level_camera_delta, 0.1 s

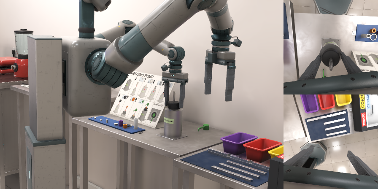R 295 284 1506, 0 100 0, 39 0 -92, 128. L 175 437 2012, 0 100 0, -81 0 58, 74. Base. Camera 602, 0 19 98, 100 -3 0

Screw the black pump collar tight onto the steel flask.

R500500500500500500500 L500500500500432500500 B500500500
